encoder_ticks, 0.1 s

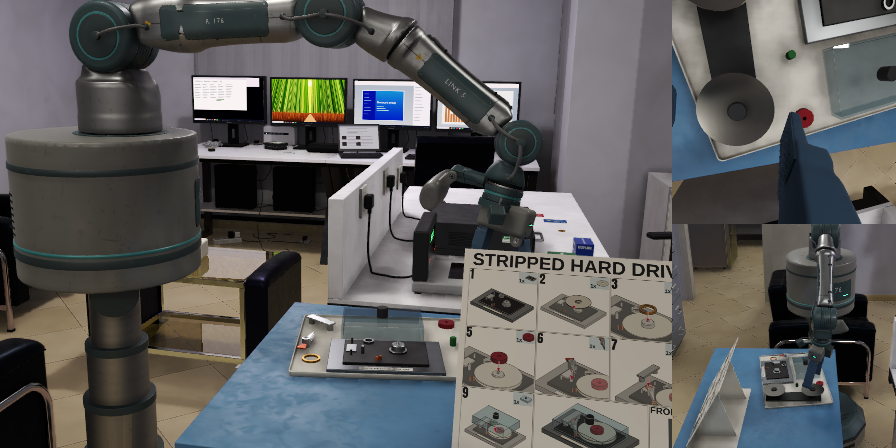R joints 32 79 49 -7 64 -68, 587 -380 89, -25 2 -97, -62 77 18, 86. Torso joints 345. Base. Camera -5 -1391 450, 31 92 -22, 95 -32 1
2412,2951,2606,1968,2782,1276,86,345,0,0,2048

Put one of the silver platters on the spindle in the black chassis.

2412,2969,2593,1968,2773,1278,86,345,0,0,2048
